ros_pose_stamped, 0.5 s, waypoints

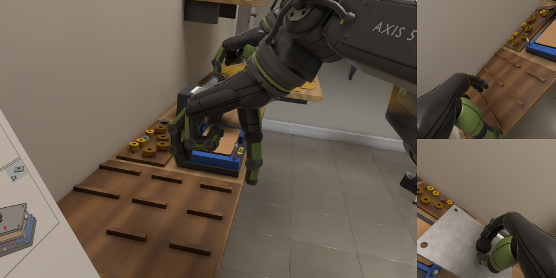R 445 -197 134, 13 0 -99, 99 -2 13, 27, tips 15 26 124, 24 68 125, 6 67 125, -10 43 56, -22 42 51. L 393 254 116, 1 0 -100, -96 27 -1, 84, tips 15 3 124, 24 -96 125, 6 -96 125, -10 -40 66, -21 -39 60. Base. Camera 330 717 327, 15 -92 -35, -98 -20 10
right_pose: {position: {x: 0.4449, y: -0.1969, z: 0.1345}, orientation: {x: 0.712, y: 0.699, z: 0.047, w: 0.048}}
right_gripper: {position: 0.0267}
right_thumb: {thumb_x: 0.0149, thumb_y: 0.0257, thumb_z: 0.1241}
right_index: {index_x: 0.0237, index_y: 0.0677, index_z: 0.1255}
right_middle: {middle_x: 0.0059, middle_y: 0.0670, middle_z: 0.1255}
right_ring: {ring_x: -0.0100, ring_y: 0.0430, ring_z: 0.0561}
right_little: {little_x: -0.0221, little_y: 0.0421, little_z: 0.0508}
left_pose: {position: {x: 0.3931, y: 0.2540, z: 0.1163}, orientation: {x: -0.605, y: 0.796, z: -0.003, w: 0.003}}
left_gripper: {position: 0.0839}
left_thumb: {thumb_x: 0.0148, thumb_y: 0.0028, thumb_z: 0.1244}
left_index: {index_x: 0.0239, index_y: -0.0959, index_z: 0.1253}
left_middle: {middle_x: 0.0063, middle_y: -0.0965, middle_z: 0.1250}
left_ring: {ring_x: -0.0098, ring_y: -0.0400, ring_z: 0.0660}
left_little: {little_x: -0.0214, little_y: -0.0388, little_z: 0.0599}
base: {forward: 0.0000, left: 0.0000, turn_left: 0.000}

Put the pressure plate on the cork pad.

right_pose: {position: {x: 0.4380, y: -0.0851, z: 0.1271}, orientation: {x: 0.722, y: 0.689, z: 0.047, w: 0.049}}
right_gripper: {position: 0.0120}
right_thumb: {thumb_x: 0.0149, thumb_y: 0.0477, thumb_z: 0.1181}
right_index: {index_x: 0.0220, index_y: 0.0560, index_z: 0.1223}
right_middle: {middle_x: 0.0058, middle_y: 0.0567, middle_z: 0.1218}
right_ring: {ring_x: -0.0101, ring_y: 0.0432, ring_z: 0.0561}
right_little: {little_x: -0.0217, little_y: 0.0422, little_z: 0.0507}
left_pose: {position: {x: 0.3929, y: 0.2548, z: 0.1161}, orientation: {x: -0.605, y: 0.796, z: -0.003, w: 0.003}}
left_gripper: {position: 0.0845}
left_thumb: {thumb_x: 0.0149, thumb_y: 0.0032, thumb_z: 0.1244}
left_index: {index_x: 0.0239, index_y: -0.0963, index_z: 0.1252}
left_middle: {middle_x: 0.0063, middle_y: -0.0970, middle_z: 0.1250}
left_ring: {ring_x: -0.0098, ring_y: -0.0399, ring_z: 0.0659}
left_little: {little_x: -0.0216, little_y: -0.0388, little_z: 0.0596}
base: {forward: 0.0002, left: 0.0000, turn_left: 0.000}
